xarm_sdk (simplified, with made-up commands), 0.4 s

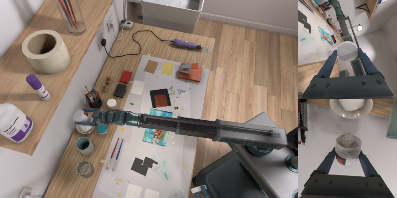R 811 -767 151, 76 -60 -27, 62 78 0, 66. L 486 -140 216, -26 -97 0, -25 7 97, 65. Camera 741 -158 1252, -25 -41 -88, -87 50 1
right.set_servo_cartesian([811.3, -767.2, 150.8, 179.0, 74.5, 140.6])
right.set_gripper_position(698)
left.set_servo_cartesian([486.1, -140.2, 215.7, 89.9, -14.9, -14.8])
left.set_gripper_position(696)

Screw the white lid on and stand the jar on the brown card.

right.set_servo_cartesian([816.8, -773.9, 173.3, 179.5, 80.0, 141.0])
right.set_gripper_position(597)
left.set_servo_cartesian([486.2, -140.3, 215.8, 89.9, -14.9, -14.8])
left.set_gripper_position(590)
